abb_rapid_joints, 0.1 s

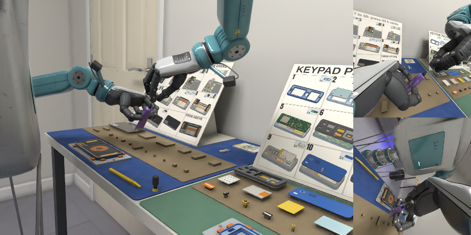R joints 109 10 -144 72 -165 -71 -169, 430 -8 171, -1 63 -78, -93 27 24, 1, tips 16 38 124, 25 54 126, 6 55 125. L joints 12 30 -34 117 34 -41 59, 430 35 100, 1 -80 -60, -100 0 -1, 8, tips 18 -30 107, 19 -62 108, 6 -45 63. Torso joints 336. Base. Camera 34 -585 252, 62 77 -19, 78 -62 4
T_ROB_R: MoveAbsJ [109.3,9.9,-144.2,72.2,-165.0,-71.1,-169.0], vmax, fine, tool0;
T_ROB_R: g_MoveTo 0.9;
T_ROB_R: Set_thumb [15.6,38.5,123.9];
T_ROB_R: Set_index [24.8,54.1,125.9];
T_ROB_R: Set_middle [6.4,54.7,124.9];
T_ROB_L: MoveAbsJ [12.0,29.7,-33.8,116.9,34.1,-41.3,59.1], vmax, fine, tool0;
T_ROB_L: g_MoveTo 8.1;
T_ROB_L: Set_thumb [18.2,-30.5,106.5];
T_ROB_L: Set_index [18.7,-61.9,108.1];
T_ROB_L: Set_middle [6.1,-45.3,62.8];
Set_torso [335.8];
Set_base [0.0,0.0,0.0];

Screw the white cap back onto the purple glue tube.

T_ROB_R: MoveAbsJ [108.2,7.6,-145.2,69.3,-165.0,-72.8,-171.6], vmax, fine, tool0;
T_ROB_R: g_MoveTo 0.0;
T_ROB_R: Set_thumb [15.6,44.7,122.2];
T_ROB_R: Set_index [23.8,50.6,124.4];
T_ROB_R: Set_middle [6.4,51.4,123.6];
T_ROB_L: MoveAbsJ [12.0,29.6,-33.8,117.0,34.0,-41.4,59.1], vmax, fine, tool0;
T_ROB_L: g_MoveTo 0.0;
T_ROB_L: Set_thumb [18.4,-34.6,104.4];
T_ROB_L: Set_index [18.9,-54.9,105.1];
T_ROB_L: Set_middle [6.1,-45.4,62.7];
